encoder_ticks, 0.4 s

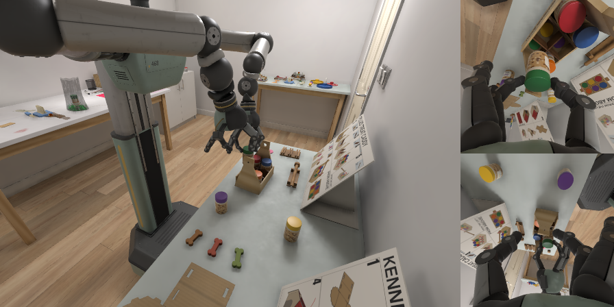R joints 100 50 -100 115 -65 3 -31, 522 -151 259, 17 30 -94, -97 -10 -20, 52, tips 0 -35 145, 23 102 130, 0 34 146, -23 102 130. L joints 87 28 -100 111 -62 -15 20, 492 11 167, 18 -28 -94, 86 52 1, 38, tips 0 29 145, 23 -78 145, 0 -26 146, -23 -78 145. Torso joints 821. Base. Camera 732 -660 566, -37 78 -51, 90 44 2
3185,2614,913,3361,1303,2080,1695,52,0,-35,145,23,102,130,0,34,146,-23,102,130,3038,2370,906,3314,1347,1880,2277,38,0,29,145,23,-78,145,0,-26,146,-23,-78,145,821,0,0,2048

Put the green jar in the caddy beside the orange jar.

3185,2614,913,3360,1303,2080,1694,52,0,-36,145,23,101,130,0,34,146,-23,102,130,3022,2346,903,3287,1354,1876,2278,23,0,21,143,23,-79,145,0,-14,143,-23,-78,145,821,0,0,2048
